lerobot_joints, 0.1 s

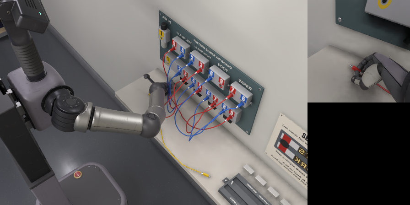R joints 65 37 85 84 34 29 -84, 584 -19 -1, 6 52 -85, 99 -12 0, 0, tips 15 29 89, 16 47 91, 5 37 58, -8 34 52. Torso joints 768. Base. Camera -102 -914 1269, 36 52 -77, 80 -60 -4
{"j1.pos": 65.2, "j2.pos": 36.8, "j3.pos": 85.0, "j4.pos": 84.1, "j5.pos": 33.8, "j6.pos": 29.3, "j7.pos": -84.0, "grip.pos": 0, "thumb_x.pos": 14.7, "thumb_y.pos": 29.1, "thumb_z.pos": 89.5, "index_x.pos": 15.5, "index_y.pos": 47.4, "index_z.pos": 90.6, "middle_x.pos": 5.3, "middle_y.pos": 36.7, "middle_z.pos": 58.0, "ring_x.pos": -8.2, "ring_y.pos": 33.9, "ring_z.pos": 52.3, "t1.pos": 768.0, "forward.pos": 0.0, "left.pos": 0.0, "turn_left.pos": 0.0}

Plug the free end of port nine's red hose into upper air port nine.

{"j1.pos": 66.7, "j2.pos": 38.2, "j3.pos": 84.9, "j4.pos": 87.1, "j5.pos": 34.7, "j6.pos": 30.9, "j7.pos": -83.9, "grip.pos": 0, "thumb_x.pos": 15.7, "thumb_y.pos": 39.1, "thumb_z.pos": 84.5, "index_x.pos": 17.6, "index_y.pos": 37.4, "index_z.pos": 85.6, "middle_x.pos": 5.3, "middle_y.pos": 36.6, "middle_z.pos": 55.0, "ring_x.pos": -8.2, "ring_y.pos": 33.9, "ring_z.pos": 51.1, "t1.pos": 767.9, "forward.pos": 0.1, "left.pos": 0.0, "turn_left.pos": 0.0}
